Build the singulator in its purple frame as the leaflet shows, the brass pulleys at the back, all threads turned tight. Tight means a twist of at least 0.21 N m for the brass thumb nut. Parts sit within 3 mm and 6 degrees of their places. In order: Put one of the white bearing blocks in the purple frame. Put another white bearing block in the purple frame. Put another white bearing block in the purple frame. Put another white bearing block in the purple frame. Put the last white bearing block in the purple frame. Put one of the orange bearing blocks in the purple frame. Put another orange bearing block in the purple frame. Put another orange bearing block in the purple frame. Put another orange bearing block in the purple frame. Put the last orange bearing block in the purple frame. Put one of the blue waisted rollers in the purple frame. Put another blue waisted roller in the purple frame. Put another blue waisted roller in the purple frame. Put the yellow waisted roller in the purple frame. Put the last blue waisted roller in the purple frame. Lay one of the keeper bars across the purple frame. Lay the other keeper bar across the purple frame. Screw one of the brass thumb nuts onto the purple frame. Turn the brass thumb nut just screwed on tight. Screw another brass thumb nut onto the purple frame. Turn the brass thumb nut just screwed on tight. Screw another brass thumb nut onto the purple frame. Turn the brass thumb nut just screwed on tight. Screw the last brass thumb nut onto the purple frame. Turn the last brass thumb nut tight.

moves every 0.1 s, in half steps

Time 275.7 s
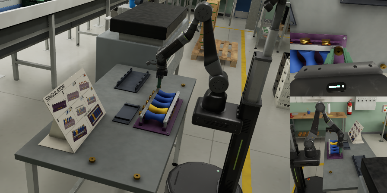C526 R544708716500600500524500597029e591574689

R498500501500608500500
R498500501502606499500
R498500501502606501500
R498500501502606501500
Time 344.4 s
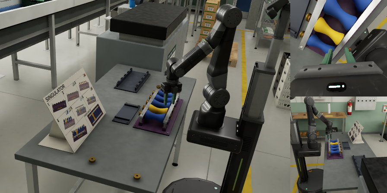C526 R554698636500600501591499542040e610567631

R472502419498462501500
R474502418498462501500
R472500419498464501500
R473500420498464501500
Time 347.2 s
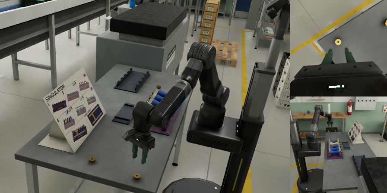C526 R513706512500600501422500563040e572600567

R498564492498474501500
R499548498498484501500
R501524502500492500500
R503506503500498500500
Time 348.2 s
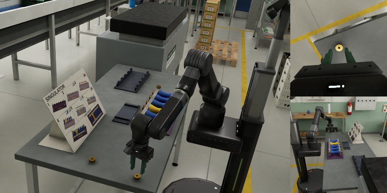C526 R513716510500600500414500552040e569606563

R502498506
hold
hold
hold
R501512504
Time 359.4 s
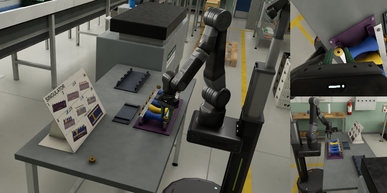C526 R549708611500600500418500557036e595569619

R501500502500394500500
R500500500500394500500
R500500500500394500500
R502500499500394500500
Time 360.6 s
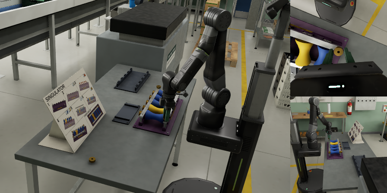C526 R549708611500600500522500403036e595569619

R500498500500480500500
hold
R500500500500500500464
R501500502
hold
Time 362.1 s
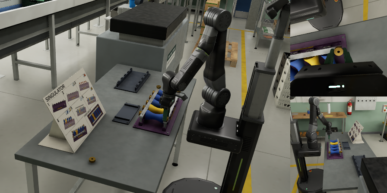C526 R549708611500600500453500412029e595569619

R502500499500608500500
R500500500500608500500
R500500500500606500500
R499500498500606500500
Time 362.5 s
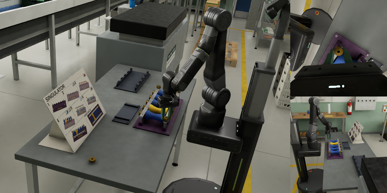C526 R549708611500600500403500475029e595569619

R499500498499608498500
R499500498499608498500
R499500498500606500500
R499500498500606500500
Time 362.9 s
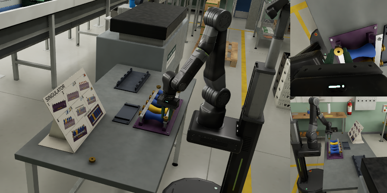C526 R549708611500600500416500554029e595569619

R499500498500608500500
R498500499500608500500
R498500499500606500500
R498500499501606502500
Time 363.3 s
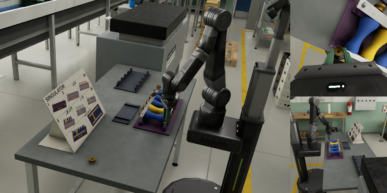C526 R549708611501600500482500598029e594569619

R498500501501606502500
R498500501500606500500
R498500501500608500500
R498500501501608502500
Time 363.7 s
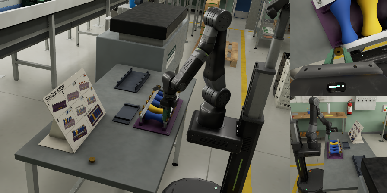C526 R549708611501600500560500580029e594569619

R498500501501606502500
R498500501500606500500
R498500501500608500500
R498500501500606500500
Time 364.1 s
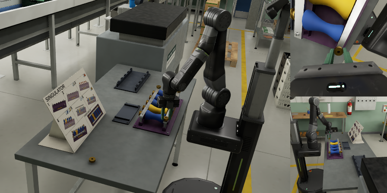C526 R549708611500600500600500510029e594569619

R500500500500606500500
R500500500500608500500
R501500502500600500510
R501500502500560500507
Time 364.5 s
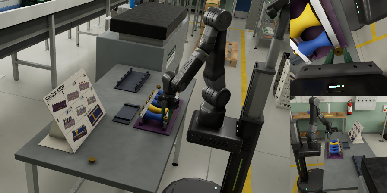C526 R549708611500600500577500436029e594569619

R501500502500520500500
hold
R500500500500492500500
R500500500500454500500
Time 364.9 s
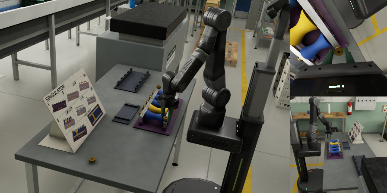C526 R549708611500600500572500431036e594569619

R501500502500414500500
R502500501500396500500
R502500499500394500500
R500498500500394500500
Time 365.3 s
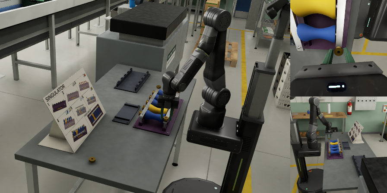C526 R549708611500600500600500496036e594569619

R501498502500392500500
R501500502500392500500
R500500500500394500500
R500500500500394500500
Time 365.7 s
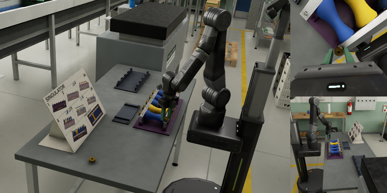C526 R549708611500600500570500571036e594569619

R501500502500394500500
R501500502500394500500
R501500502500394500500
R500498500500392500500
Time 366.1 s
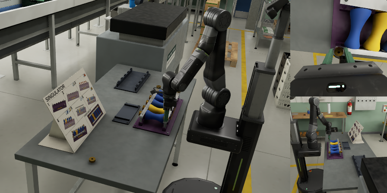C526 R549708611500600500506500600036e594569619

R502498499499392498500
R502500501500394500500
R501500502500394500500
R500500500500394500500
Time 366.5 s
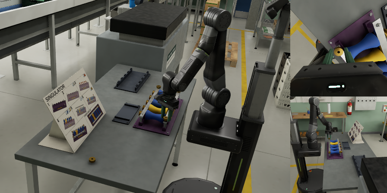C526 R549708611500600500424500565036e594569619

R500500500500394500500
R501500502500392500500
R501498502500392500500
R501498502498394501500
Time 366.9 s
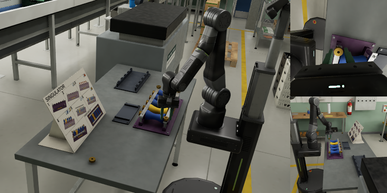C526 R549708611500600500401500488036e594569619

R500500500498394501500
R500500500500394500500
R501500502500394500500
R501500502500392500500
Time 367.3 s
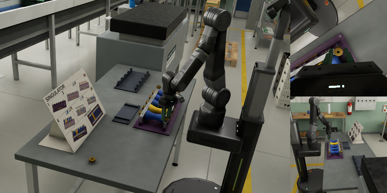C526 R549708611500600500441500419036e594569619

R501500502500392500500
R500498500500394500500
R500498500498402501500
R502500501498440501500
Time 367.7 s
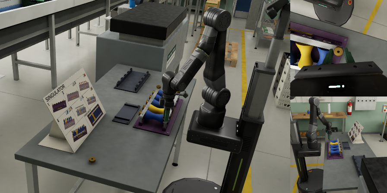C526 R549708611500600500517500401036e594569619

R501500502500480500500
hold
R500500500500500500464
hold
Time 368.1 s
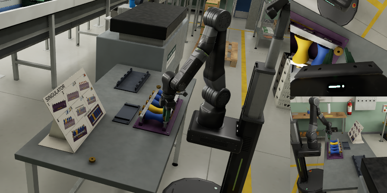C526 R549708611500600500526500403036e594570619

hold
hold
hold
hold
R502500499500546500500
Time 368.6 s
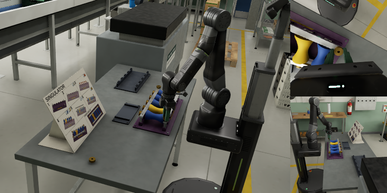C526 R549708611500600500526500403029e594570619

R502500499500592500500
R502500499500606500500
R502500499500608500500
R502500499500608500500
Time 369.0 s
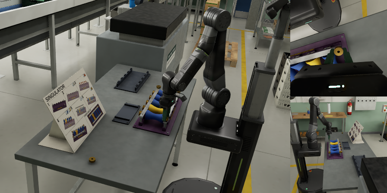C526 R549708611500600500453500412029e594569619

R502500499500608500500
R502500499500608500500
R501500498500608500500
R499500498500608500500
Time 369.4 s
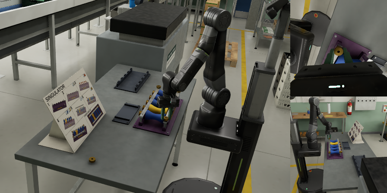C526 R549708612500600500401500485029e594569619

R499500498500608500500
R499500498500608500500
R499500498500608500500
R499500498500608500500
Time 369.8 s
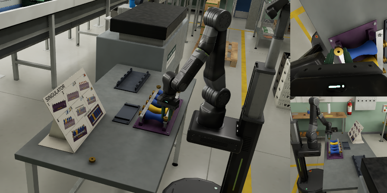C526 R549708611500600500422500562029e594569619

R499500498498608501500
R498500499498608501500
R498500499500608500500
R498500499500608500500
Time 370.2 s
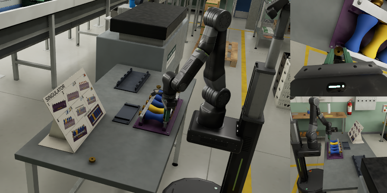C526 R549708611500600500492500600029e594570619

R498500499498608501500
R498500499500608500500
R498500501500608500500
R498500501501608502500
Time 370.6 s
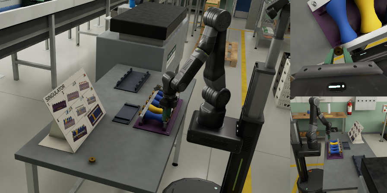C526 R549709611501600500568500574029e594570619

R498500501501608502500
R498500501500608500500
R498500501500608500500
R499500502500606500500
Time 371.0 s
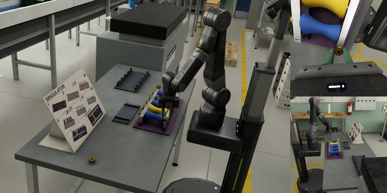C526 R549709611500600500600500500029e594570619

R499500502500606500500
R501500502500606500500
R501500502500600500510
R501500502500562500507
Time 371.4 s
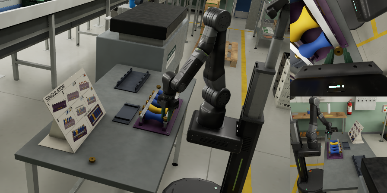C526 R549709611500600499573500432029e594570619

hold
R501500502500502500500
hold
hold
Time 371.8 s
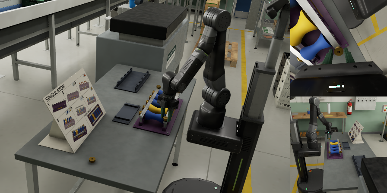C526 R549709611500600499571500429036e594570619

R500500500500492500500
R500500500500454500500
R500498500500414500500
R502498501500398500500
